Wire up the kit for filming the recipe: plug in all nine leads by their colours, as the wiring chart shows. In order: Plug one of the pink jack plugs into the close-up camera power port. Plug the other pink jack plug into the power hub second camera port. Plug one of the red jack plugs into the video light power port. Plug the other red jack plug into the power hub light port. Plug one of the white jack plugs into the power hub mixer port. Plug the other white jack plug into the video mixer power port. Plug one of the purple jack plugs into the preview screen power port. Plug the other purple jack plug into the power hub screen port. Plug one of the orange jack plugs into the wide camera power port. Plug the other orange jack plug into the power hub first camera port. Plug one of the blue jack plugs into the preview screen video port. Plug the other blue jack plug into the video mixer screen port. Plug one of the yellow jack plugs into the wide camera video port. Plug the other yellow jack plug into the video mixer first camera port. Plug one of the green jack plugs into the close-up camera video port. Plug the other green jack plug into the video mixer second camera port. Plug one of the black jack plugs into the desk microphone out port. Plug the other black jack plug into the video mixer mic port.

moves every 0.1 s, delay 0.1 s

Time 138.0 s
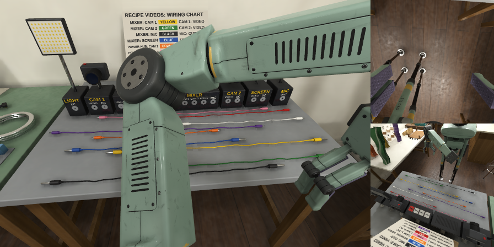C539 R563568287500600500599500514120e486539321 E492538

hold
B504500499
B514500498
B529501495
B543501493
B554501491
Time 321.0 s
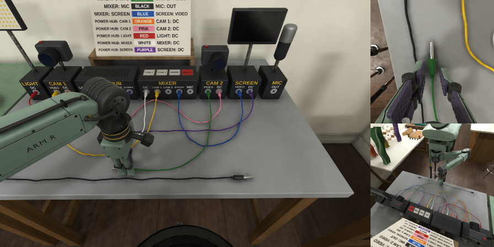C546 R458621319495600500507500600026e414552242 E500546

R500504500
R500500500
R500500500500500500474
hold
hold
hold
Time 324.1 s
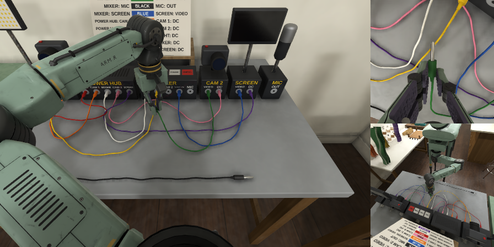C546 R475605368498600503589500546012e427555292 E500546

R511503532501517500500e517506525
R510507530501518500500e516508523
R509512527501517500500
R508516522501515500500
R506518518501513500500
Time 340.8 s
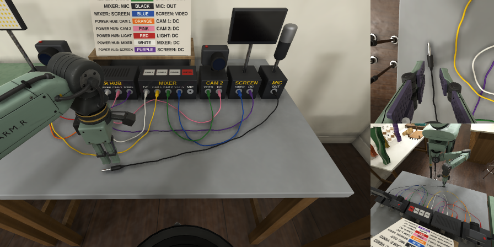C546 R447608320496600500482499598025e413554239 E500546

R495503497
hold
hold
R508509502
R515519504
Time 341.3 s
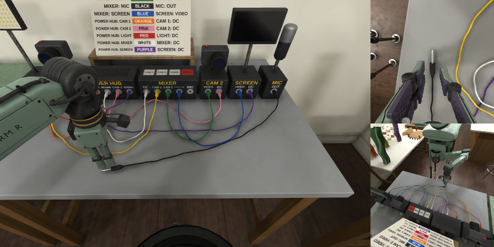C546 R445610319495600498475500597025e413555237 E500546

R514522504
R508520502
R503518500e498506500
R501516500e498505499
R500510500501500500500e499504499
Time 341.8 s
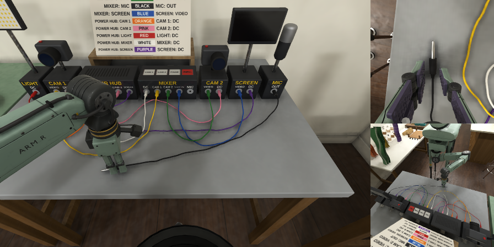C546 R450621320495600498475500597025e412558241 E500546

hold
hold
R500500500500500500474
hold
hold
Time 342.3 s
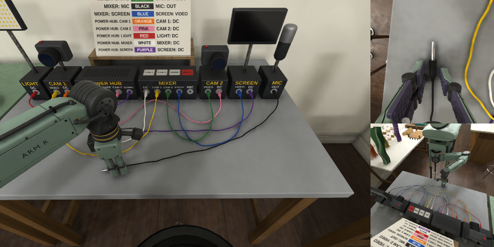C546 R450623320495600499475500597024e412559240 E500546

hold
hold
hold
hold
hold
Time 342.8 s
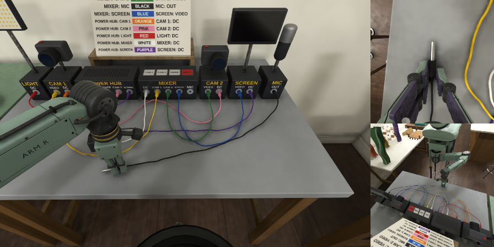C546 R450623320495600499475500597013e412559240 E500546

hold
hold
R500484501500507500500
R501467503500513500500
R506461511500516500500
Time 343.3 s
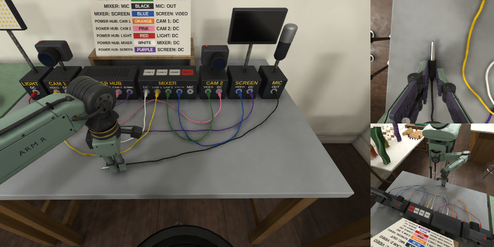C546 R450618321495600500482500598012e412559240 E500546

R512466521500517500500e504485525
R514477531499518500500
R514488539500519500500
R513497541500519500500
R513499542501519500500
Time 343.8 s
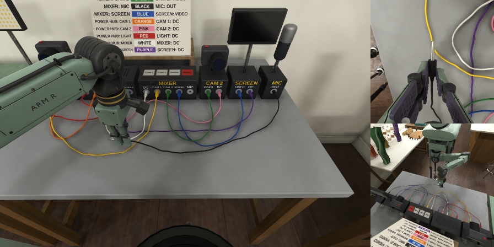C546 R456605335495600500514500599012e414554254 E500546

R512500542501520500500e509502540
R512501541501520500500
R513500540501519500500
R514500539501519500500
R516500537501519500500
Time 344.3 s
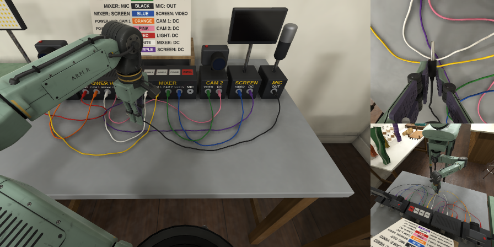C546 R463605356496600502548500588012e419555276 E500546

R518501536501520500500e517501534
R521501532501519501500
R523500529501519501500
R527500526501519500500
R529500523501519500500
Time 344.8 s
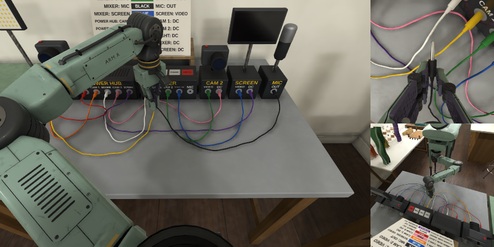C546 R474605374496600503576500565012e428557294 E500546

R534500518501519500500
R538500515501520500500e521500524
R539501513500519500500e521501522
R538503512500519500500e521503521
R535507512500519499500e520504519
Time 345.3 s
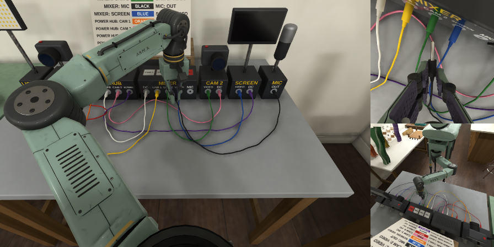C546 R495606383498600505595500531012e441559310 E500546

R530511513501519499500
R523516512501518500500
R516519511500516500500
R508513507500509500500
hold
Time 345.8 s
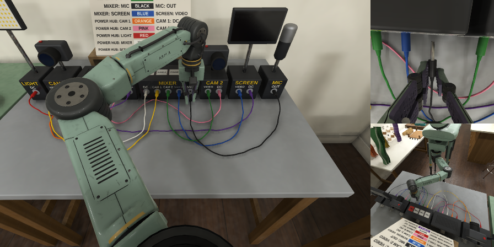C546 R506613389500600505600500504012e448563317 E500546

R500499500501501500500
hold
hold
R499500503
R499500506
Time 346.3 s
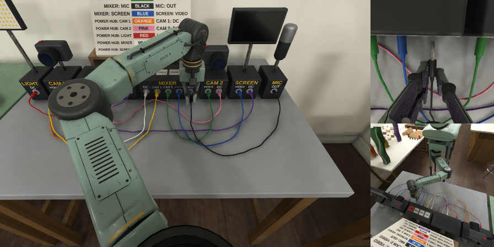C546 R506613390500600505600500502012e449564317 E500546

R500500508
R500500508
R500500509
R500500511
R500500512
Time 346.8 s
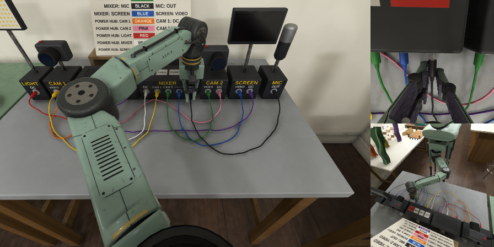C546 R506613394500600505600500502012e451564319 E500546

R500500514
R500500514
R500500515
R500500512e505496502
hold
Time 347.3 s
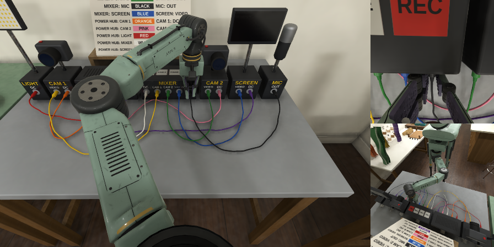C546 R506613399500600503600500502012e456565322 E500546

hold
hold
R500500502
R500500499
hold
R500499499
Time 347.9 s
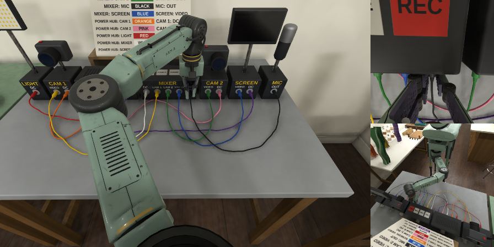C546 R506613398500600505600500502012e455564321 E500546

hold
hold
R500499499500500500510
hold
hold
hold
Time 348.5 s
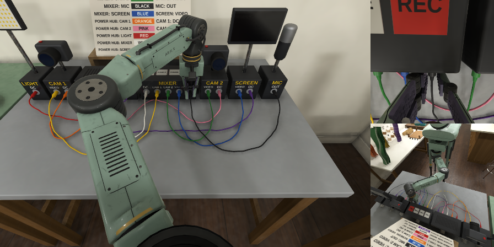C546 R506613398500600505600500502019e455564321 E500546

hold
hold
R500489494
R501478486500500500507
R501474477
R500479471500500500516e484487486
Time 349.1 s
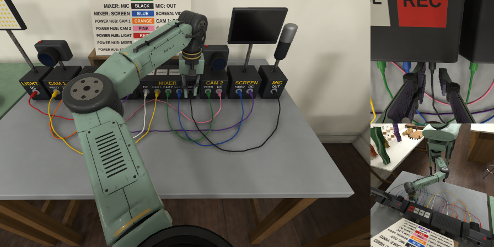C546 R506608395500600505600500502023e453562320 E500546

R500480467e482486483
R500480466499500500513e483488483
R500479466499501500500e485489484
R500480468499501500518e487489485
R500480469499501500500e488490486
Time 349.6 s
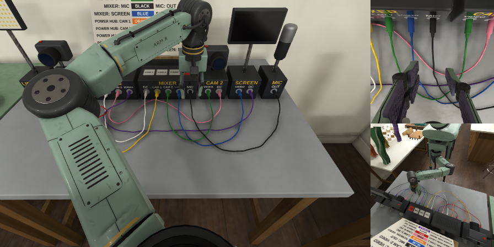C546 R506597379500600506600500502049e445555312 E500546

R501482471e490491487
R500490482
R500497494
hold
hold
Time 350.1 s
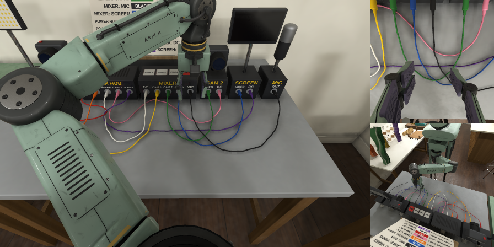C546 R506590367500600506600500501060e440552306 E500546

hold
hold
hold
hold
hold
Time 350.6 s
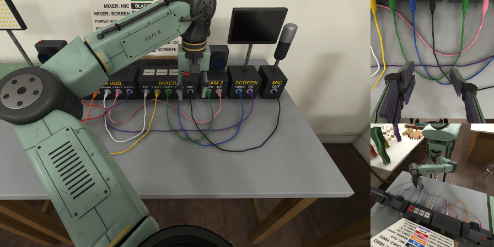C546 R506590367500600505600500501060e440552306 E500546

hold
hold
hold
hold
hold
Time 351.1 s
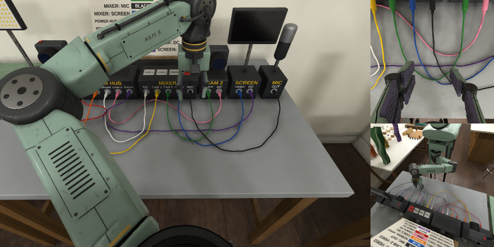C546 R506590367500600505600500501060e440552306 E500546

done
